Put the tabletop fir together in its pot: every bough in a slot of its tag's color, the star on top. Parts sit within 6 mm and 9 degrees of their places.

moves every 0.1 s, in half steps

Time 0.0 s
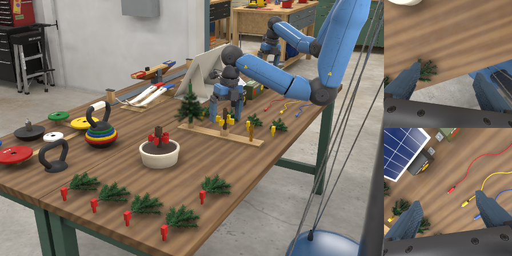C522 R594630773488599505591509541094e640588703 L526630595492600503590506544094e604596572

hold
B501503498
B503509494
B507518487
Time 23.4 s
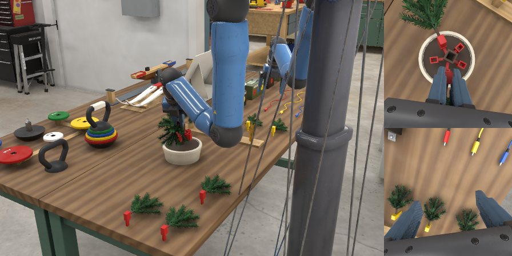C522 R591647728491599510599509496094e602605644 L484644619509591540598500479013e522614533

hold
hold
hold
L500502500
L500506500
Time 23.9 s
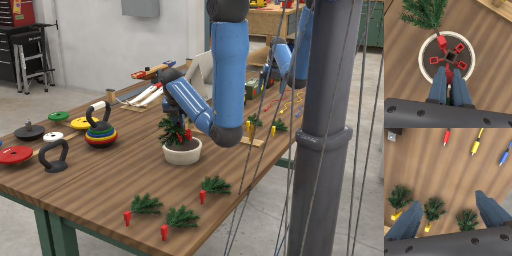C522 R591647728491599510599509496094e602605644 L484644619509591540598500479013e522614533

L502510499
L502510499
L502510499
L500510500
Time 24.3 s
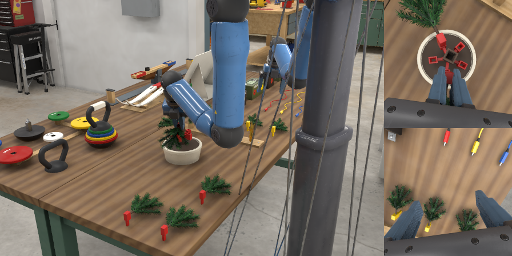C522 R591647728491599510599509496094e602605644 L484647619509591540598500479013e523614532

L500510500
L499510498
L499510498
L500510500
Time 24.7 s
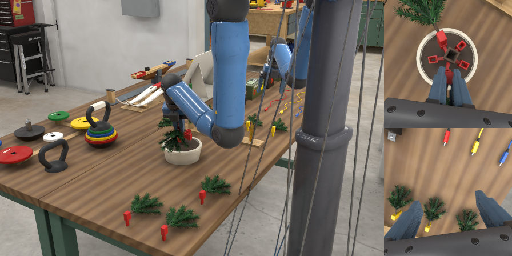C522 R591647728491599510599509496094e602605644 L484649619509591540598500479013e523614532

L500510500
L500510500
L500508500
L500508500
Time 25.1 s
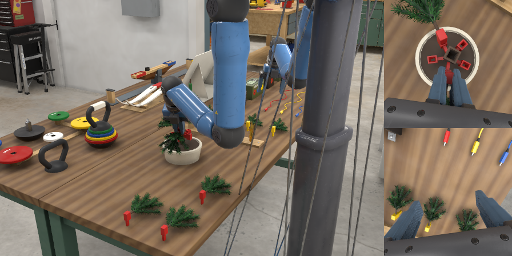C522 R591647728491599510599509496094e602605644 L484651619509591540598500479013e524614531

L500510500
L502510499
L502508499
hold
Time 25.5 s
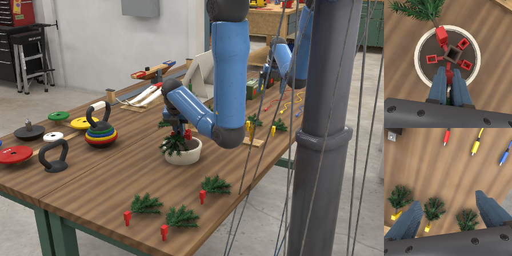C522 R591647728491599510599509496094e602605644 L484653619508591540598500479013e524614531

hold
L500500500500500500512
hold
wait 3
L500500500
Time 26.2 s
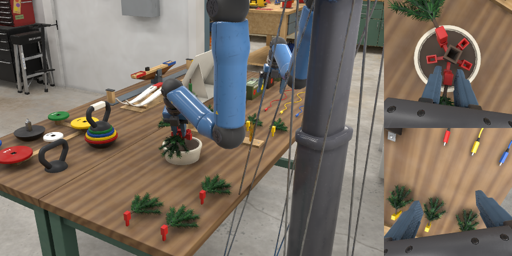C522 R591647728491599510599509496094e602605644 L484653619509591540598500479025e524614531

L500496500
L500476500
L496452498500502503515
L479434488496510515500
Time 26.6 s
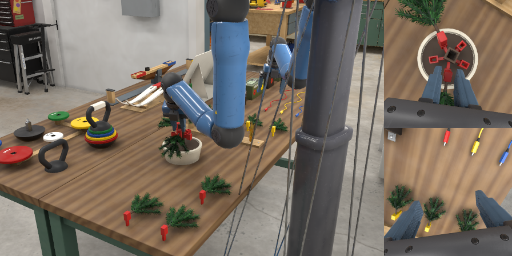C522 R591647728491599510599509496094e602605644 L484648619508591540598501478025e523614532

L458428474493518528500
L434446454491524534500
L414468437487528537500
L407486425486530535500
